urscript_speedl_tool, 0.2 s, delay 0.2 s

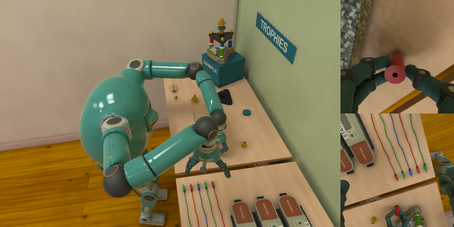R 50 748 499, 0 100 1, -98 0 22, 126, tips 0 -75 146, 12 74 147, -12 74 147. L 139 1008 806, 0 100 0, 78 0 -63, 19, tips 0 18 146, 12 -18 147, -12 -18 147. Base. Camera 1056, -8 66 74, 99 11 0

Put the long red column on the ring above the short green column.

speedl(in_tool([0.000, 0.000, 0.000, 0.00, 0.00, 0.00]), a=5) # right
rq_move(0) # right
set_thumb([0.000, 0.000, 0.000]) # right
set_index([0.000, 0.000, 0.000]) # right
set_middle([0.000, 0.000, 0.000]) # right
speedl(in_tool([0.002, -0.005, -0.107, 0.00, 0.00, 0.00]), a=5) # left
rq_move(249) # left
set_thumb([0.000, -0.009, 0.000]) # left
set_index([0.000, 0.008, -0.004]) # left
set_middle([0.000, 0.008, 0.000]) # left
set_base([0.000, 0.000, 0.00])
